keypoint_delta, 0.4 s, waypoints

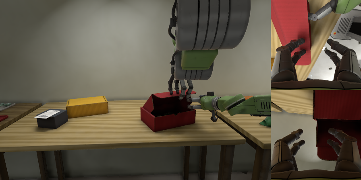R 317 269 853, -30 21 93, -95 6 -32, 70, tips 19 -43 147, 18 43 147, -18 42 146, -18 -43 147. L 204 202 763, -2 100 7, 34 7 -94, 61, tips 19 38 146, 18 -38 147, -18 -38 147, -18 38 147. Base. Camera 402, -1 23 97, 100 3 0

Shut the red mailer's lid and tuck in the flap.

R526470490517527493517562484t500500500i500501500m500500500r500500500 L500500500499500504502501495t500499500i500501500m500497500r500500500 B500500500
